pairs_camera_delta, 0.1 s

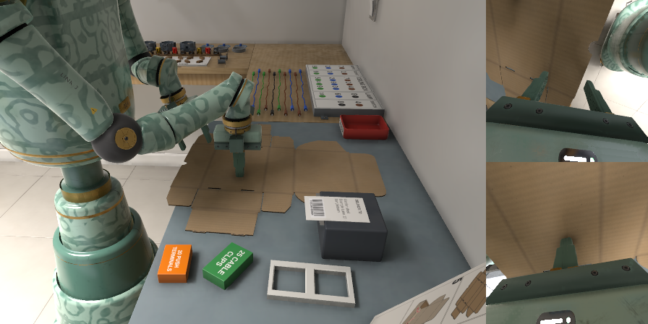R -8 23 964, 4 86 50, 99 1 -10, 0. L -134 -57 1067, 35 83 44, -93 26 26, 70. Base. Camera 518, -2 -87 -50

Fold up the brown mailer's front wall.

R: position x=-3 y=+6 z=+3 rotation rx=+0.0 ry=-0.4 rz=+0.6 | L: position x=+5 y=+12 z=+13 rotation rx=+0.0 ry=+1.3 rz=+0.8 | base forward=+0 left=+0 turn_left=+0.0
